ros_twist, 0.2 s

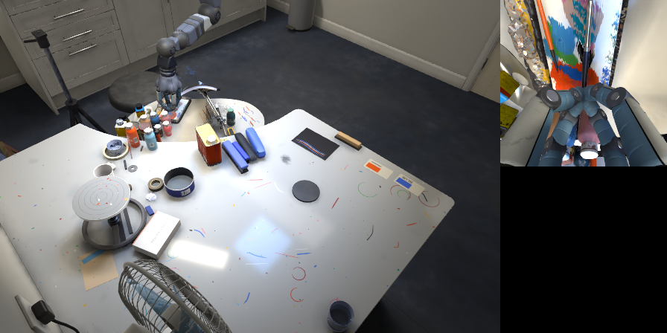R 326 49 56, 15 2 -99, 28 96 6, 0, tips 0 -7 146, 8 1 147, -1 8 146, -9 0 147. Base. Camera 973 1041 953, -51 -44 -74, -66 76 1

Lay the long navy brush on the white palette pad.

twist: {linear: {x: -0.002, y: -0.002, z: -0.059}, angular: {x: -0.06, y: 0.37, z: 0.00}}
gripper: {position: 0.000}
thumb: {thumb_x: 0.000, thumb_y: 0.000, thumb_z: 0.000}
index: {index_x: 0.000, index_y: 0.000, index_z: 0.000}
middle: {middle_x: 0.002, middle_y: 0.000, middle_z: 0.005}
ring: {ring_x: 0.000, ring_y: 0.000, ring_z: 0.000}
cmd_vel: {linear: {x: 0.000, y: 0.000}, angular: {z: 0.00}}
